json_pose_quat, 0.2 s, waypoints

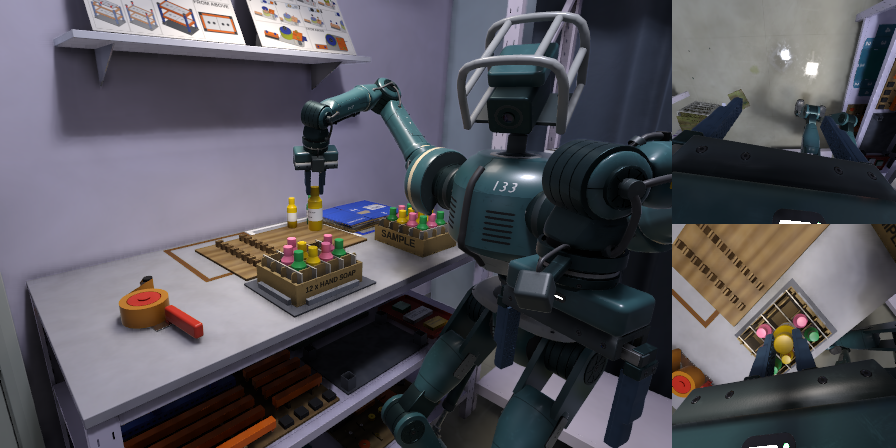R 322 -392 272, -10 -30 -95, -96 26 2, 24. L 426 406 239, 0 0 -100, 0 -100 0, 110. Base. Camera 774 610 512, -44 -85 -29, -89 46 0
{"right": {"position": [0.322, -0.392, 0.272], "rotation": [0.132, 0.600, -0.784, 0.090], "gripper": 0.024}, "left": {"position": [0.426, 0.406, 0.239], "rotation": [0.000, -1.000, -0.001, 0.000], "gripper": 0.110}, "base": [0.000, 0.000, 0.000]}

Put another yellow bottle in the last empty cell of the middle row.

{"right": {"position": [0.326, -0.381, 0.243], "rotation": [0.127, 0.600, -0.785, 0.087], "gripper": 0.020}}
